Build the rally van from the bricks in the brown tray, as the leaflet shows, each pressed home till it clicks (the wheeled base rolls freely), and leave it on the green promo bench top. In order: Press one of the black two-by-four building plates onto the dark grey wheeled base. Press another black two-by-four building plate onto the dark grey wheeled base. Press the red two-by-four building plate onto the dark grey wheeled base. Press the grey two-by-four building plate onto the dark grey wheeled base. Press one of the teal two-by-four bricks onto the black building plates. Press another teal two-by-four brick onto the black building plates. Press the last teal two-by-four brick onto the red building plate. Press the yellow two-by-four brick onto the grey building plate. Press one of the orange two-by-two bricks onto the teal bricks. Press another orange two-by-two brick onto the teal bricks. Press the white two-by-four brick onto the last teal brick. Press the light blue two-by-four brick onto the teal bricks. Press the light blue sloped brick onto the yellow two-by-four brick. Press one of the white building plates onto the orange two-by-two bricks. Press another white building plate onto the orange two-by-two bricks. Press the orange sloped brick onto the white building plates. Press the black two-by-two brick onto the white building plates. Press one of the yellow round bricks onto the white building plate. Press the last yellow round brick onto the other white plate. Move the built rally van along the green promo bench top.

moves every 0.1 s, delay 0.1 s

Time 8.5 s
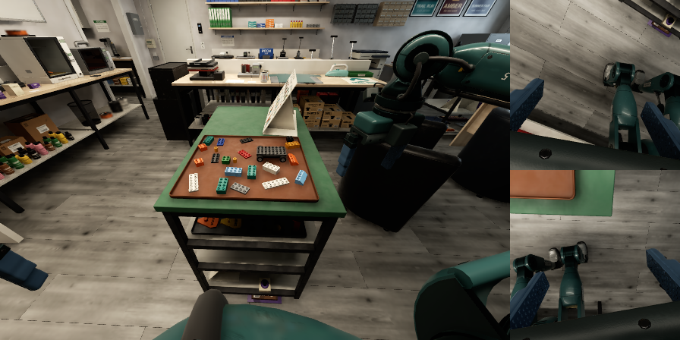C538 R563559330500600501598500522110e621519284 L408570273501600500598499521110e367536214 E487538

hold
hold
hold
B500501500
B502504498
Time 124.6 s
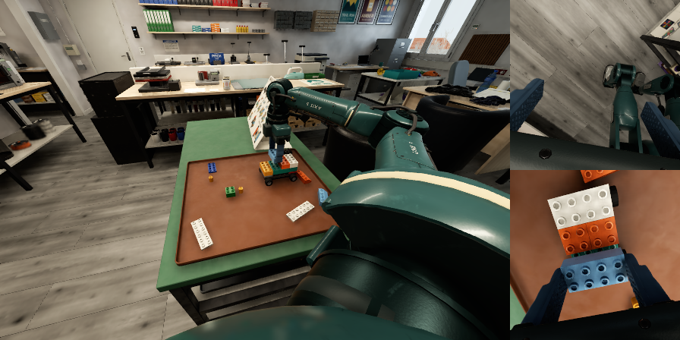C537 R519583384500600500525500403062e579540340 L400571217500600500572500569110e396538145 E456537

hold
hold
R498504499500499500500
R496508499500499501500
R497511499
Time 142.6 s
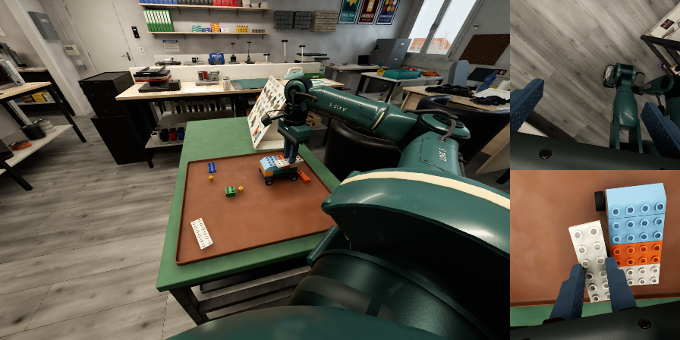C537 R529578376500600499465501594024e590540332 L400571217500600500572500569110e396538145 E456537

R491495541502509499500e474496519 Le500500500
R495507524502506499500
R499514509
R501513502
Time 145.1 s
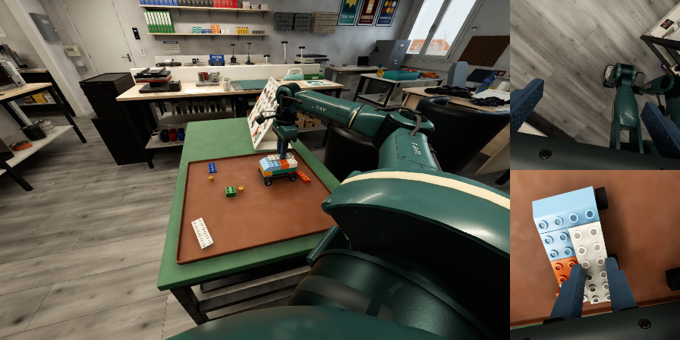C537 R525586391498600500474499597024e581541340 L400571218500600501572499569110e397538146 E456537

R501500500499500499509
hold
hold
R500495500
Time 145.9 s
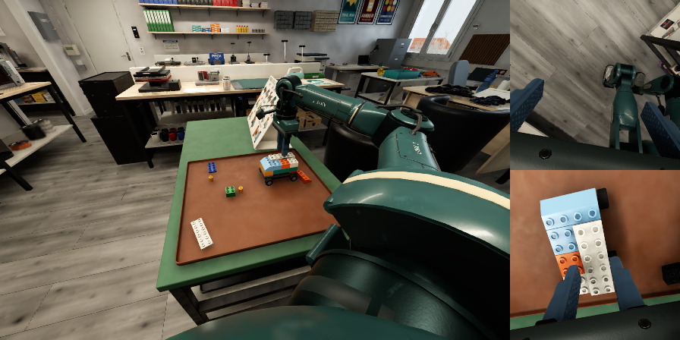C537 R525580389499600500470500596037e580540340 L400570217500600500572500569110e396538145 E456537

R479500478500469500540
R478504478500468500540
R478505478500467500535
R479505478499467500500
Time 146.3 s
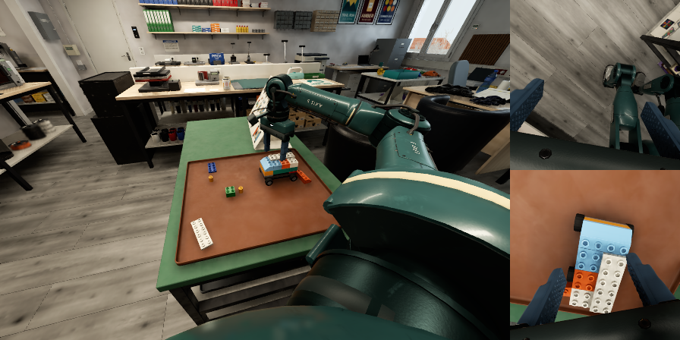C537 R517580380500600500432500574073e579540341 L400571217500600500572500569110e396538145 E456537

R479505477499467500500
R479505477500468500500e493498504 Le499500500
R478504477500468501500e492497504
R478504478499468501500
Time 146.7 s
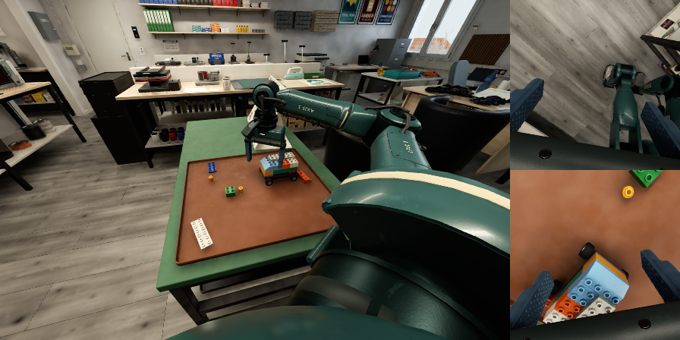C537 R508582371500600500405500533099e576540342 L400570217500600500572500569110e396538145 E456537

R479505478499467500500
R479505478500467500500
R479505477500467500500
R479504477500468500500
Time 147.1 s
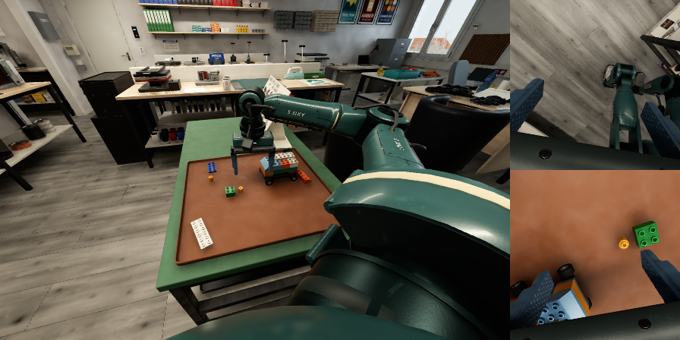C537 R498584361500600500401500484099e571540345 L400570217500600500572500569110e396538145 E456537

R478504478500468500500
R478505478499467500500
R479505478499467501500
R479504477500468501500e481499506
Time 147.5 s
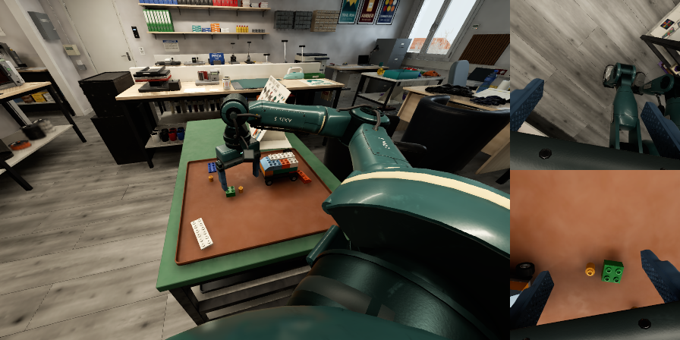C537 R489586351501600500421501438099e563541348 L400570217500600500572500569110e396538145 E456537

R478504477500468500500e478498506
R478504478500467500500
R479505478499467500500
R479505477499467500500
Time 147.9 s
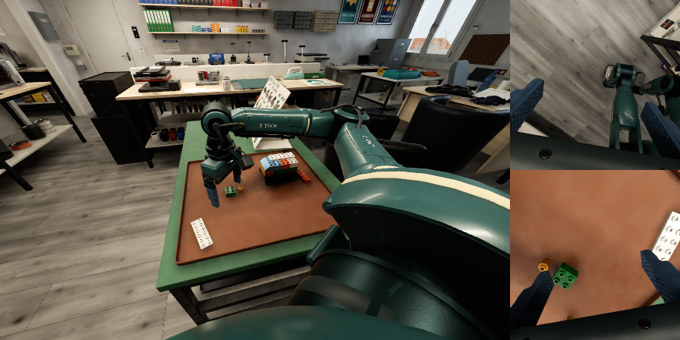C537 R479588341500600501460501408099e554541350 L400571218500600500572500569110e396538145 E456537

R479505477500467500500
R478504478500468501500
R478504478499468500500
R479505479499469500500
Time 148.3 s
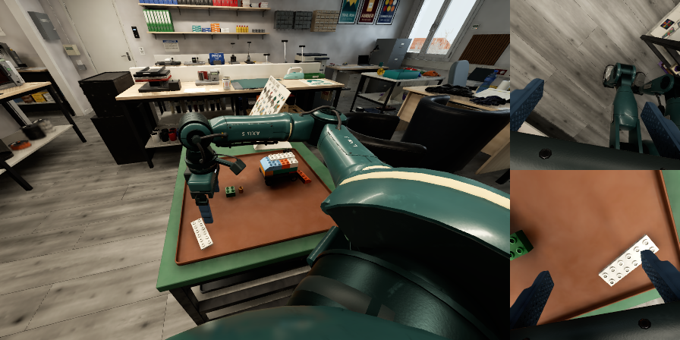C537 R470590331500600500508500400099e542543352 L400571217500600500572500569110e396538145 E456537

R481505480500471500500
R486508484500477501500e480500498
R492513491500486500500
R497512496500494500500
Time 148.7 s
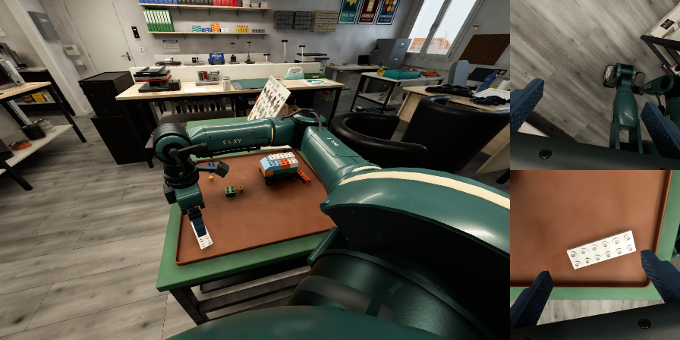C537 R462592323500600500548500412099e532544352 L400571218500600500572500569110e396538145 E456537

hold
R500501500
hold
hold
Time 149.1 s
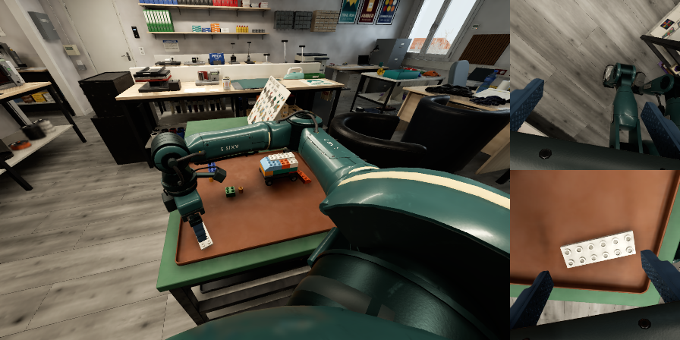C537 R461595322500600500553500415099e530545351 L400571218500600500572500569110e396538145 E456537

R503505499
R506510497
R505514498
R502516500
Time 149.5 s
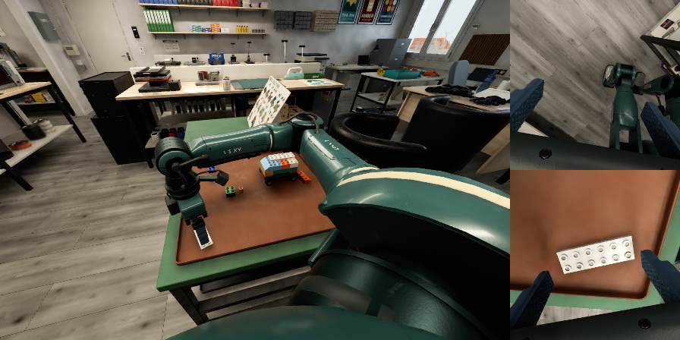C537 R463598321500600500553500415099e531546351 L400571217500600500572500569110e396538145 E456537

R500515500
R500513500
R500508500
hold
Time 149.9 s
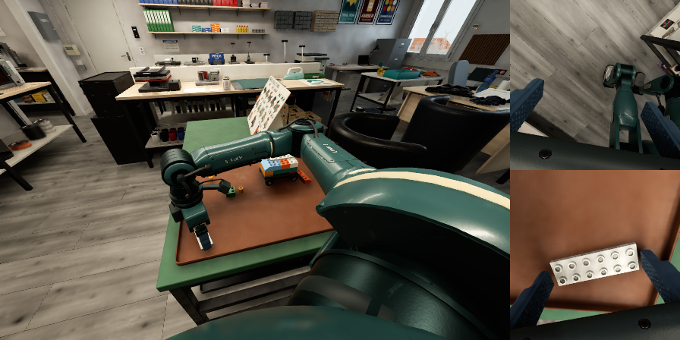C537 R463604321500600500553500415099e532549351 L400571217500600500572500569110e396538145 E456537

hold
R500500500500499500460
R500500500500499500460
R500500500500500500460
R500500499500500500490
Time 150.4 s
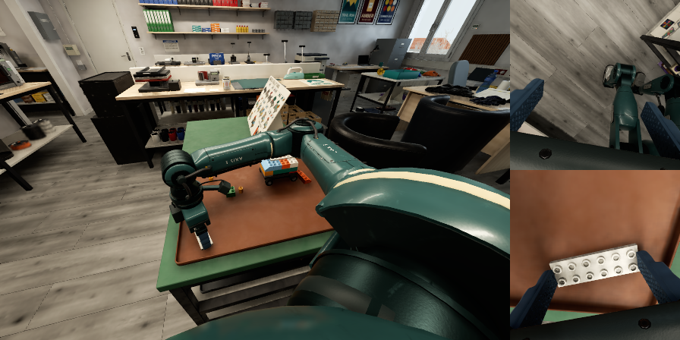C537 R463604321500600500554500416089e532549351 L400571217500600500572500569110e396538145 E456537

R500500499500500500490
R500500500500500500490
hold
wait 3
R500490500
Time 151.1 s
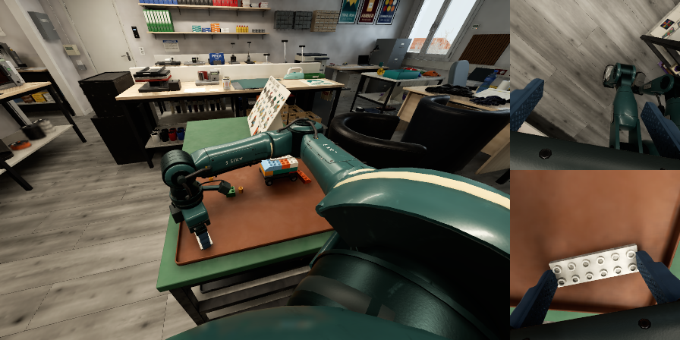C537 R463604321500600500553500415088e532549351 L400571217500600500572500569110e396538145 E456537

R503480502500502500500
R513476512500511500500
R525478524500521500500
R533481532500528500500
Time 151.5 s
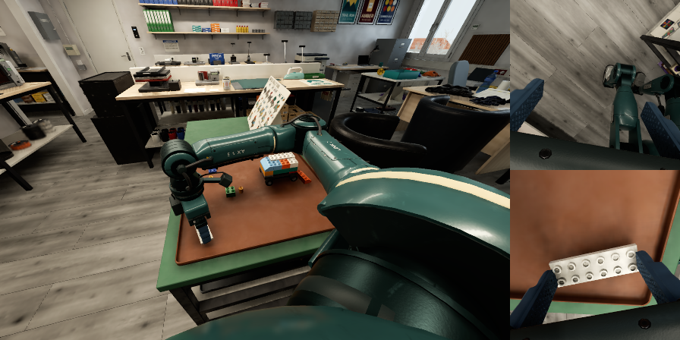C537 R465598324500600500547500412088e535546352 L400571218500600500572500569110e397538145 E456537

R538484535500532500500
R539485537500533500500
R540485537500533500500
R540485537500533499500
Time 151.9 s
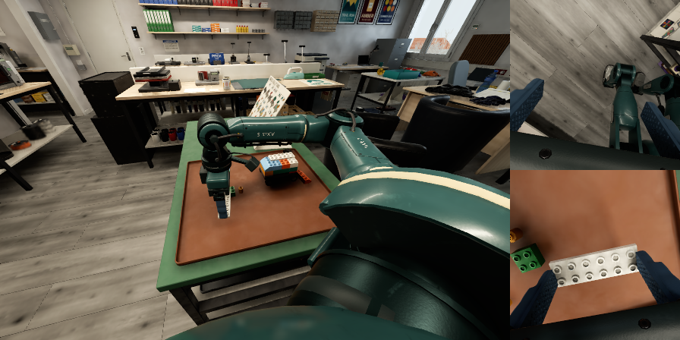C537 R481590338499600500504500400088e555543350 L400571217500600500572500569110e396538145 E456537

R539485537500533499500
R539486537500532499500
R539486538501532500500
R539486538501533500500
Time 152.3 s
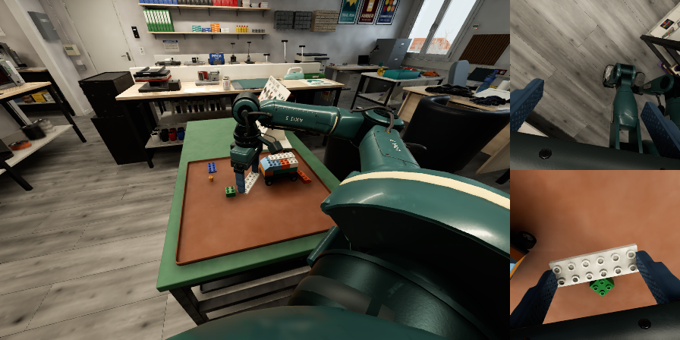C537 R498584354500600500456499410088e572541344 L400571217500600500572500569110e396538145 E456537

R539486537500533499500
R540485537500533499500
R539486536501532499500
R535493533501529499500
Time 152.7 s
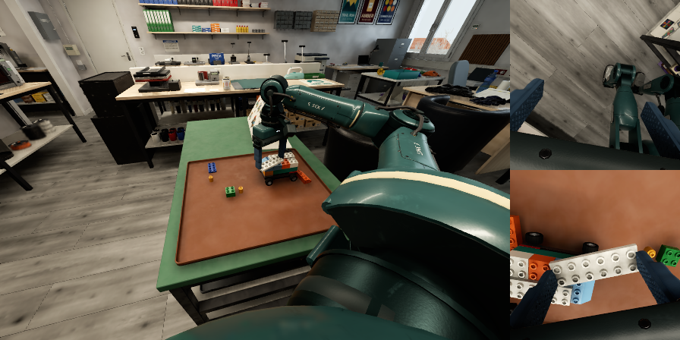C537 R515577371500600499418499443088e582540339 L400571217500600500572500569110e396538145 E456537

R529501528501525500500
R518510517500515500500
R507516506
R500512501
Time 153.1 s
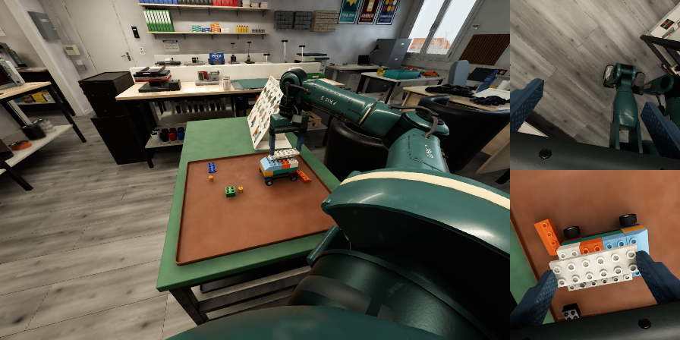C537 R528577382499600499403499475088e585540336 L400571217500600500572500569110e396538145 E456537

hold
hold
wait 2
R500504500
R500507500500500499500
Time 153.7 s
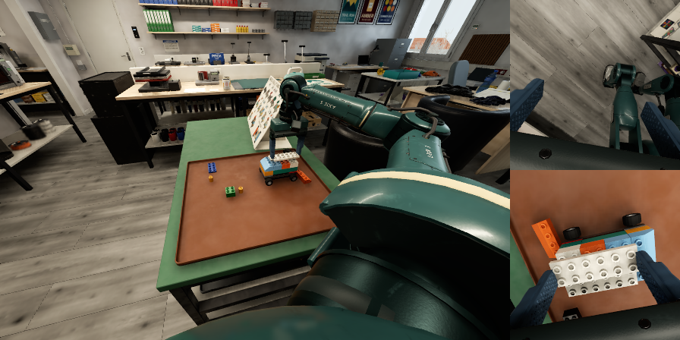C537 R528580382500600500403500475088e585540336 L400571217500600500572500569110e396538145 E456537

R500507500
R500506500
R500506500
R500506500
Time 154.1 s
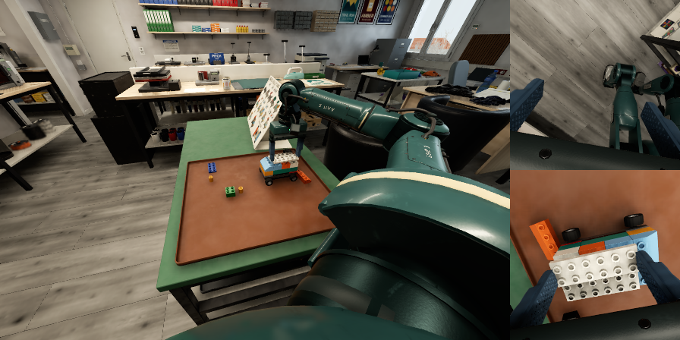C537 R528583382501600500403501475088e585541336 L400571217500600500572500569110e396538145 E456537

R500509500
R500513500
R501519500499499499500
R502524501
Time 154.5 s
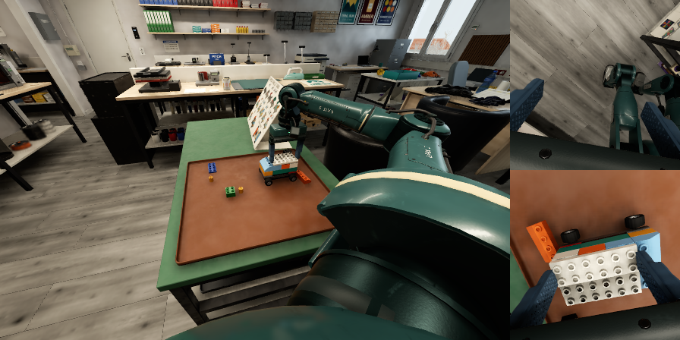C537 R527585383499600500403500475088e586541336 L400571218500600501572500569110e396538146 E456537

R502523501498500499500
hold
hold
hold
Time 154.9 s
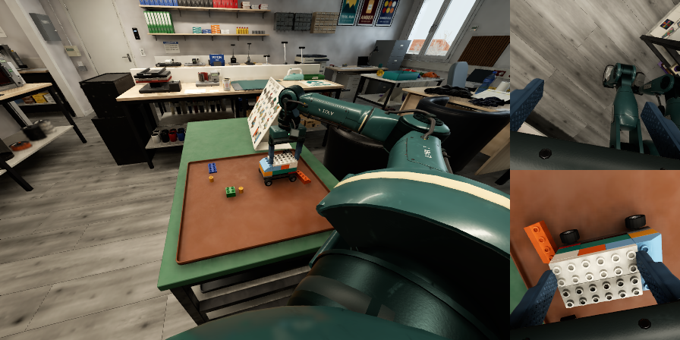C537 R527586383499600500403499475088e586541337 L400571218500600501572499569110e397538146 E456537

R502511501
R502503501499500499510
R502501501500500499509
R501501500
R501501500500500499500
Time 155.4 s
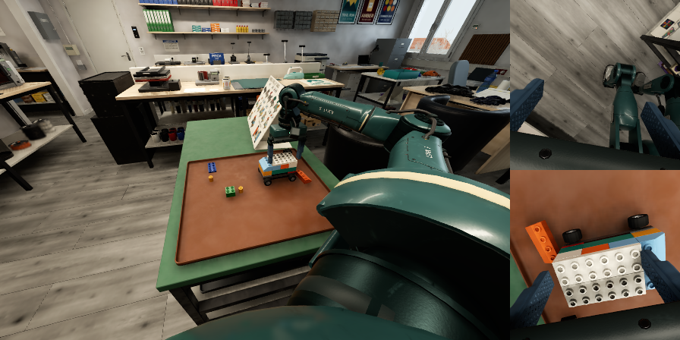C537 R527585382500600500403500474097e586541336 L400571217500600500572500569110e396538145 E456537

R501499500
R501491500
R501481500500503500476
R505479500500514500500
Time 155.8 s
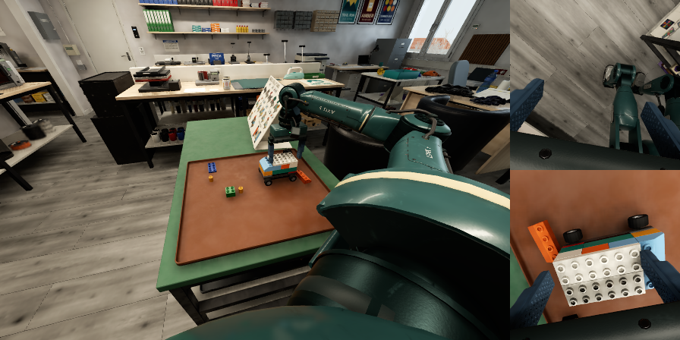C537 R528584382500600500403500474097e586541336 L400571217500600500572500569110e396538145 E456537

R510483500500524500500
R513488500500530500500
R514492500500533500500
R515494500500534499500
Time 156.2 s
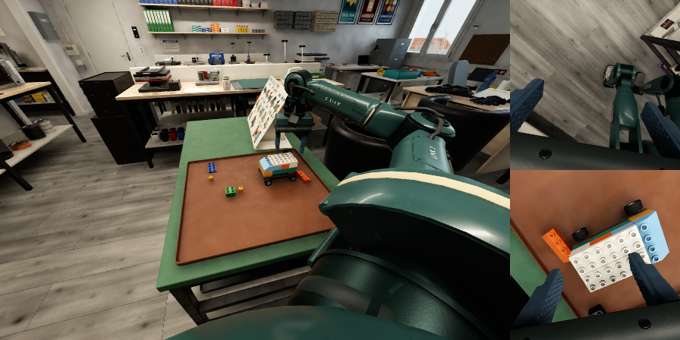C537 R531576382500600500400500505073e587540335 L400571217500600500572500569110e396538145 E456537

R515495500500533499500
R515495500501534500500
R514496499501534500500
R514498499500533500500
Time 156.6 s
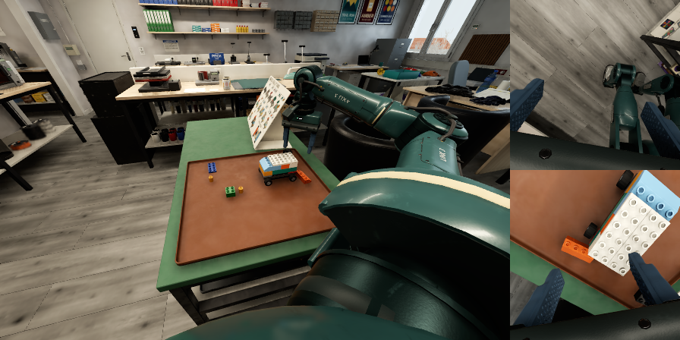C537 R538574382500600500415500553073e590539332 L400571217500600500572500569110e396538145 E456537

R514502500500533500500
R514512500500532500500
R513524500500529500500e509504491 Le499500500
R508537499500518500500
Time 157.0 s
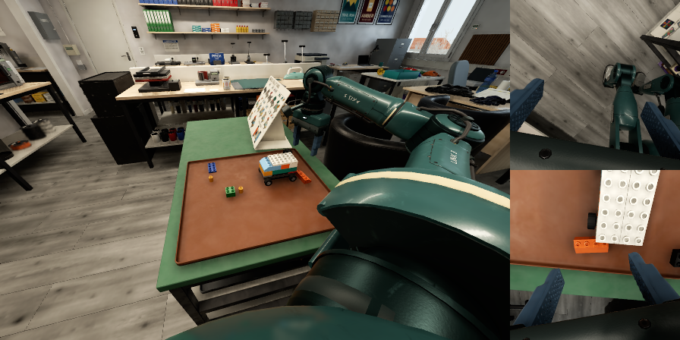C537 R544575382500600500451500587073e594539329 L400571217500600500572500569110e396538145 E456537

R502544500
R501540499
R500526500500500500500
R500513500
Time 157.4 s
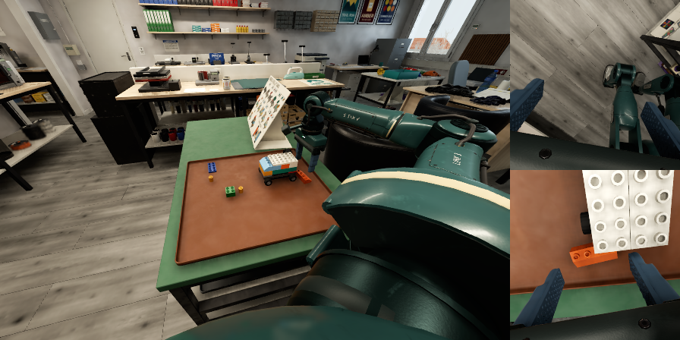C537 R546592382500600500466500594073e596540326 L400570217500600500572500569110e396538145 E456537

hold
hold
hold
R503507500500498500500
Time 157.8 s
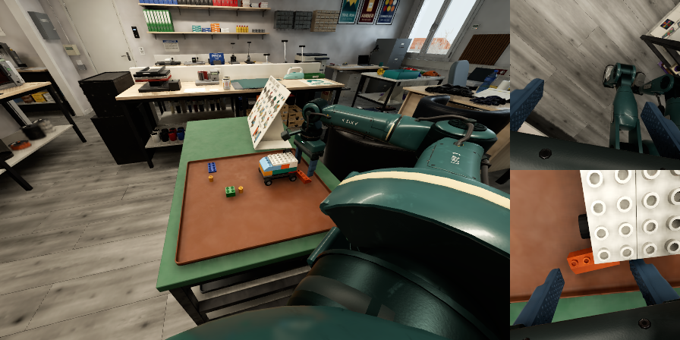C537 R546595382500600500466500594073e596540326 L400570217500600500572500569110e396538145 E456537

R506515500500497500500
R505519500500498500500
R502518500
R501511500
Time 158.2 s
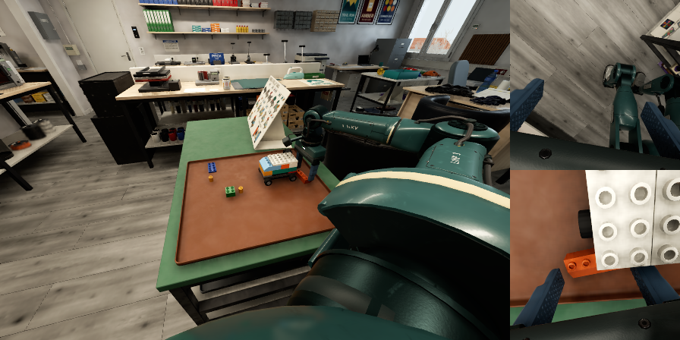C537 R548602382500600500463500593073e597540325 L400570217500600500572500569110e396538145 E456537

hold
R500500500
R500500500500500500460
R500500500500500500460
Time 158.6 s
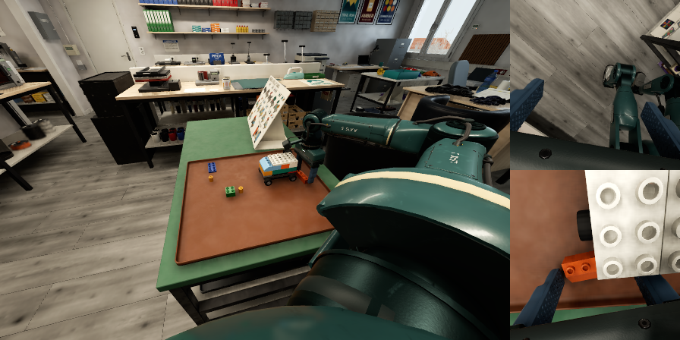C537 R548603382500600500463500593072e597540326 L400571217500600500572500569110e396538145 E456537

R500500500500500500460
R500500500500500500490
R500500500500500500490
R500500500500500500490
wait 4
R500490500
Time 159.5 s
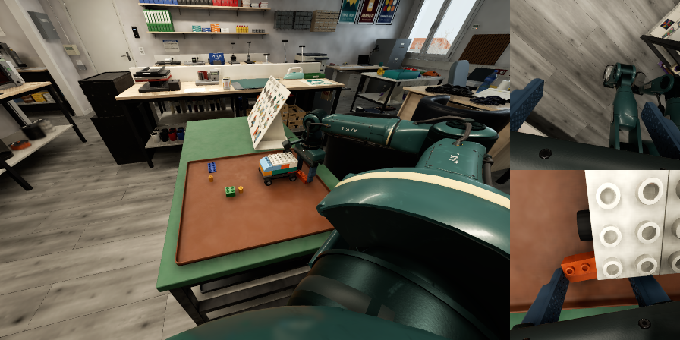C537 R548603382500600500463500593062e597540325 L400571217500600500572500569110e396538145 E456537

R500479500
R499465500
R499454500
R499445501
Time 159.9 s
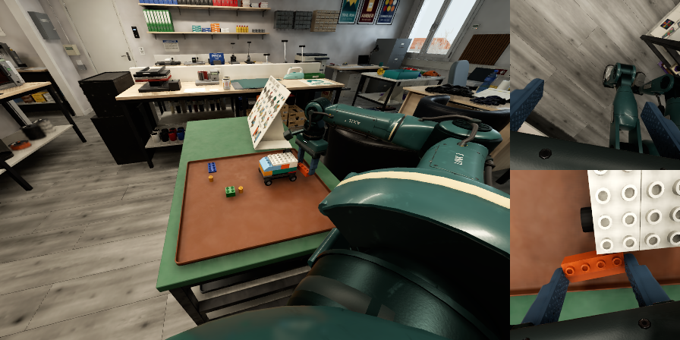C537 R548592382500600500463500593062e597540325 L400571217500600500572500569110e396538145 E456537

R499445501500497500500
R498462501500486500500
R496482502499474499500
R495494503499468499500
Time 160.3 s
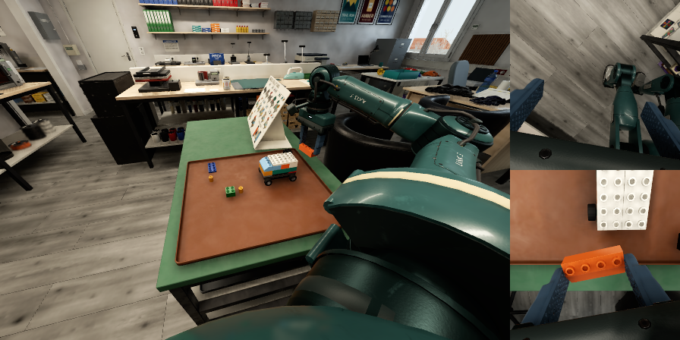C537 R547573382500600500450499587062e595539327 L400571217500600500572500569110e396538145 E456537

R494499503500467500500
R495501502500467501500
R495501502500467500500
R495502503500468500500
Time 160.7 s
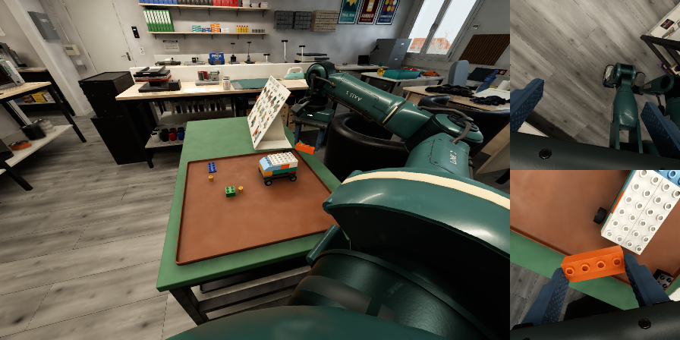C537 R545572383500600500415500553062e593539329 L400571217500600500572500569110e396538145 E456537

R495503503500468500500
R495503502500467500500
R495502502500467500500
R495502502500467501500
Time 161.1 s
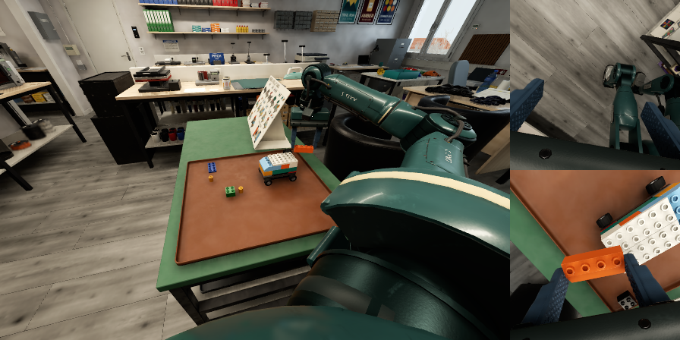C537 R543573384500600500400500506062e592539331 L400571217500600500572500569110e396538145 E456537

R495503502500467501500
R495503502500468500500
R495502503500468500500
R495502503500467500500
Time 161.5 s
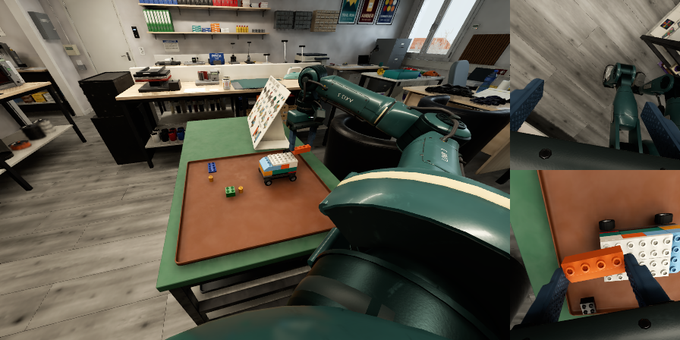C537 R540574385500600500409500458062e590539332 L400571217500600500572500569110e396538145 E456537

R495503502500467500500
R495503502500467500500
R495502502500467500500
R495502502500467500500
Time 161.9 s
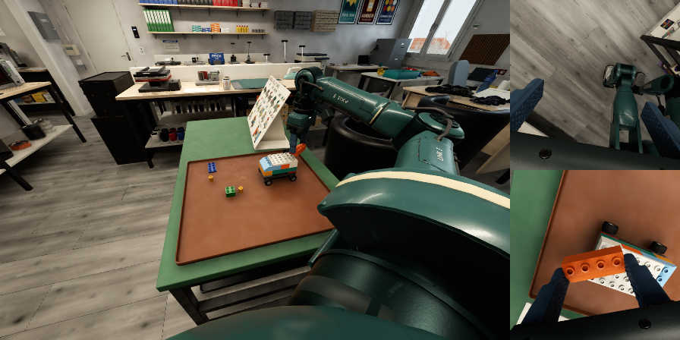C537 R538575386500600500440500420062e589540333 L400571217500600500572500569110e396538145 E456537

R495502502499468500500
R495502503499468500500
R495503503500467500500e497498503
R495503502500469500500e498497502 Le501499499
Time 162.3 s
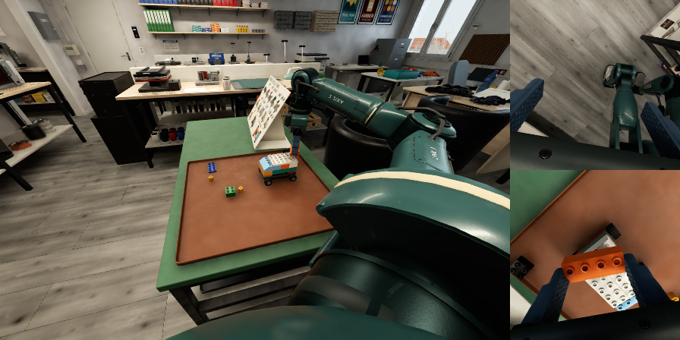C537 R536577387500600500485500401062e587540335 L400571217500600500572500569110e396538145 E456537

R496502501500473500500
R497501501500479500500
R498501501500486500500
R499500501500493500500
